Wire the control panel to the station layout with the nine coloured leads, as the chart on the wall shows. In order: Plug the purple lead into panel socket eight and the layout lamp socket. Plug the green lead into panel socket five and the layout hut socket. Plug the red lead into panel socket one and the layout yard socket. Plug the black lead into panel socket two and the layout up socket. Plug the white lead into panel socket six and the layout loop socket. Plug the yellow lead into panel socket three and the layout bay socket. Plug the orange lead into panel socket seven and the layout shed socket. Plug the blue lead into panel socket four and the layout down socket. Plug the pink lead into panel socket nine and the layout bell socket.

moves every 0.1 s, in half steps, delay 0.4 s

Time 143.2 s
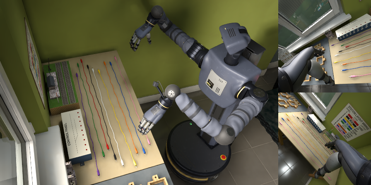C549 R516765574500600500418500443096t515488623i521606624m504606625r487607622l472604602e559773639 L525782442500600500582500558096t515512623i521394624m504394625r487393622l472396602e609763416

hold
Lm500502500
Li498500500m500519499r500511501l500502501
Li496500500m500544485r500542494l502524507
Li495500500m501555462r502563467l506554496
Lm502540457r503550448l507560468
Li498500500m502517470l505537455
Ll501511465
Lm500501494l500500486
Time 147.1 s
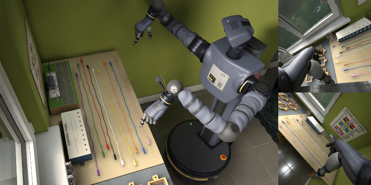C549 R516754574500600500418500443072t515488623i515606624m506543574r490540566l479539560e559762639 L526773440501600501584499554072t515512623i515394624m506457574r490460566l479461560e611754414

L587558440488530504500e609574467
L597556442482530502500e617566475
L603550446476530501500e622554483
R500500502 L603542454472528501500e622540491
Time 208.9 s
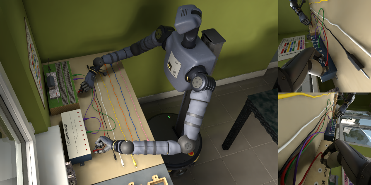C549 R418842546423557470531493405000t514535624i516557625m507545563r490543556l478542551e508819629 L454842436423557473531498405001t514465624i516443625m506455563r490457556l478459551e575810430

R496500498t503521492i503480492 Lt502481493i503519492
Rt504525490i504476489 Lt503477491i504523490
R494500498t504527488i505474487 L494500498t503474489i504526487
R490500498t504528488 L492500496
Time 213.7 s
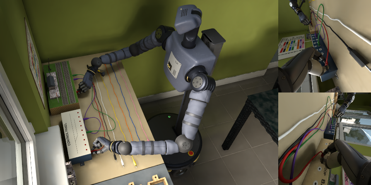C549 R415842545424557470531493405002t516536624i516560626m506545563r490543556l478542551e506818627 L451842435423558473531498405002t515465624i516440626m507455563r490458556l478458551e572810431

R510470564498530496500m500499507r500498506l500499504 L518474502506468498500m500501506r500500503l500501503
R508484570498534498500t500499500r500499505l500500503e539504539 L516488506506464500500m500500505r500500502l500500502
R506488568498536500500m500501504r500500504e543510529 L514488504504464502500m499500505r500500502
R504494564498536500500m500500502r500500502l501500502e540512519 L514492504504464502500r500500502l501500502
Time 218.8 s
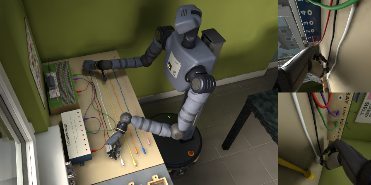C549 R420851611472559575405495469008t515531624i515563626m507543574r490541566l479539560e528834616 L480850432523559423595505532008t514469624i515437626m506456574r490459566l478460559e570832464

Li500500499
Rt502503501i500495500 Lt503497501i501506500
Rt502504500i501494500 Lt502495500
Rt502505500i501493500 Lt502494500
Rt502507500i501493500 Lt502494500i501508499
Ri501492499 L504506498t502495500i501509499
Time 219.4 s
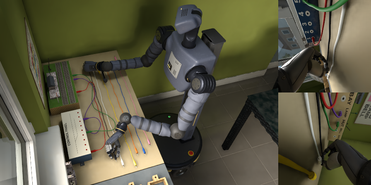C549 R420851611471557577405495468007t513531624i515563626m507543574r490541566l479539560e528834616 L480851432523557421595506531008t513469624i515437626m506456574r490459566l478460559e570832464

Rt502504499i501493498 Lt502499500i501508499
Rt502509496i502488495m500500498r500500498l500501498 Lt502494498i501509497m500500499
Rt503515494i503483493m500500497r500500497l501500497 Lt503488496i503514494m500500497r500500497l501500498
R500502500t503516494m500500497l501500497 L502504498t503483494i503518492
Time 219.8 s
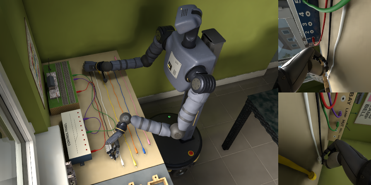C549 R420851611471557577405494468002t513534625i516558627m507543574r490541566l479539560e528834616 L479851432522557421595506531002t513465625i515440627m506456574r490459566l478460559e570832464

R500500500i503483494m500500497r500500497l501500497 L502502500i503518493m500500497r500500497l501499497
R500496498m500500497r500500497 L500496500m500500497r500500497
R502486496i503483493m500500497l500500498 L500486504m500500497l500500498
R502474492t502511497i502487496m500500497r500500497l500500498 L498472508t503487496i503515495m500500497r500500497l500500498
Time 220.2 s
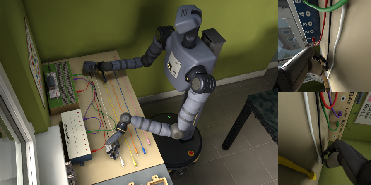C549 R420851611471557577405494468000t514535624i516557626m507543572r490541564l479539558e528834616 L480851432522557421595506531000t513464624i516442626m506456573r490459565l478460559e570832464

R506456482500494500500t501507498i501492497m500500497l500500498 L492452512504506498500t502491498i502511497m500500497l500500498
R509444472500488498500t501508498m500500497r500501497l500501498 L488436516506516496500t502493498i502509497m500500497r500499497l500499498
R509444462500478498500m500501498 L486438516508524494500i501509497m500500497l500499498
R509454456500470498500r499501499 L486450512510530492500e495486470
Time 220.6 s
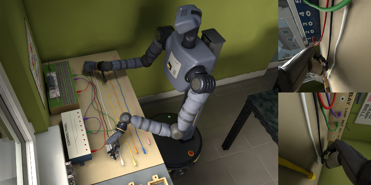C549 R420850611471557577405495468000t514535624i516556626m507544569r491540561l479539555e528834616 L480850432523557421595505531000t514463624i516443626m506456569r490459561l479460555e570832464

R511464454502466498500 L486458508510532490500t501491497r500499499
R509470454502466498500 L486464508510532490500t501490497
R507472454500466498500 L484466508510532490500
R507474456500466500500t502510497r500501500l500501500 L486470506510532490500
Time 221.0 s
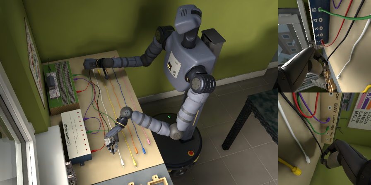C549 R422838603462558573410495457001t514534625i516556626m507544565r491541558l479540552e527833619 L477837436514560422598501518000t514465625i516443626m506456565r490459558l478459552e567829460

R509476456500466500500t501509498 L486472506508532490500t501488497i501510497m500499499
R509478456500466498500 L486476506506532492500t502490497i501509497
R507478456502466498500t501509497i501491497 L486480506504534492500t502489496i502511496r500499499
R507480456502466500500 L486486506502534494500t502488496i502513496m500500499l500500499
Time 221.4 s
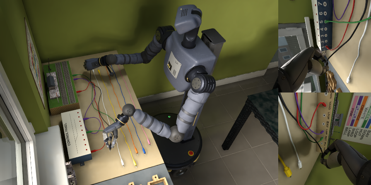C549 R423831593446557561424497435001t514534625i516556626m507545565r490541558l479540552e526830625 L473829438500565424599492494000t514465625i516443626m506456565r490458557l478459552e566826454

R507484452500464500500r500501499 L484490506502534496500t502486495i502514495
R507486452500464498500i501492498 L486494506502534498500t502485495i502515494
R505488450500466498500t501510497i501490497m500500499 L486500506500536500500t502483494i503517493
R505492446498466500500t501511497i502488496l500500499 L488504504498536502500i503516494
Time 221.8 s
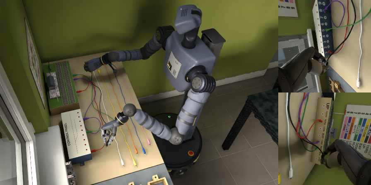C549 R424827583432557546443499418001t514535625i516557626m507545565r490542558l478541552e523826631 L469824440486568428594486469000t514464624i516443626m506455564r490457557l478459552e566822448

R507498444498466500500t502513496i503487495m500500499r500500499 L488510504498536504500
R507502442498466500500t502514496i503486495m500500499 L486516506500536506500
R507506438498464500500t502516495i502485494 L486520506500536508500
R506514434498464500500t502517494i501484494 L488522504500534510500
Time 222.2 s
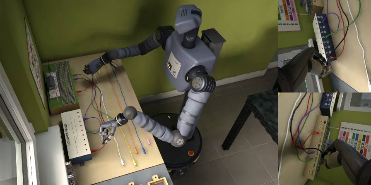C549 R425824571423557527466499406001t514535624i516557626m507545564r490543557l478541552e518821636 L465824441469568434582485445000t514464624i516443626m506455563r490457556l478459551e568819443

R506522428496466500500i502484494 L488524504502534512500
R506528422496466500500 L488524502502534512500
R506532420496466498500 L488526500502534512500t503485495i502515494
R506534422496466498500e467492473 L486526502504534512500t503487496i502514495
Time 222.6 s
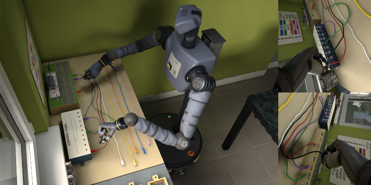C549 R426825557418557506492498400000t514535624i516556626m507545563r490543556l478541551e512816637 L462827443449565444566488425000t514464624i517443626m506455563r490457556l478459551e574818438

R506528434496472500500 L488520502504528510500t503485495i502515494
R505522450496478500500 L490514500502522508500t502489497i501510497m500500499r500500499
R503514470496486498500t503514496i502486495l500501499 L494510502502514506500t502492498i500508498m501500500
R502506482498492498500t503512496i502487495 L498506502502508504500m500500501r500500501l501500501
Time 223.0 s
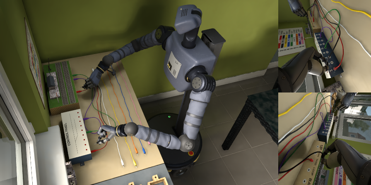C549 R427830541419557487513496401000t513536624i516556626m507545563r490543556l478541551e507815634 L459831444433562458548493413000t514464624i517443626m506455563r490457556l478459551e577816435

R502502492t503508498i501492497 Li501509497
R502500498500498500500t502508498l501500501
Rm500500501r500500501l501499501
R500500500
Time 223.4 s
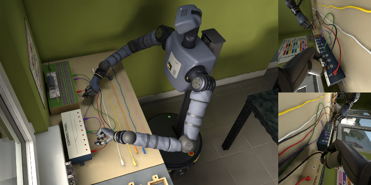C549 R428835529423557472529493405000t513536624i517556626m507545563r490543556l478542551e502813630 L456835445424558472533498406000t514464624i516442626m507455563r490457556l478459551e577814433

hold
hold
hold
hold
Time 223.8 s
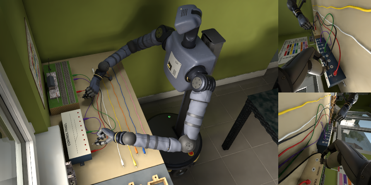C549 R429835528424557470531493405001t514535625i516556626m507545563r490543557l478542551e501813629 L456835445423557473532499405001t515465625i516443626m506455564r490457557l479459552e577814433

R496512500t502512496i501489496 L496512500t501488496i502512496
R494526498t502513496i502488496r500500499 L492526498t501487496
R490532496i502488496m500500499 L488532496m500500499r500500499l500500499
R486528494 L486528496i502513496
R486518494 L486516496
R488508496l500501499 L486506496
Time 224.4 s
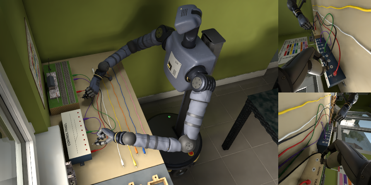C549 R428836528424557470531493405001t514535625i516556626m507545564r490543557l478541552e501813629 L456836445423558473532499405001t515464625i516443626m506455564r490457557l479459552e577814434

R490500498 L490500496
R494498498 L492498498
R494498498 L494498496
R492500498t502514495i502487495 L494498496
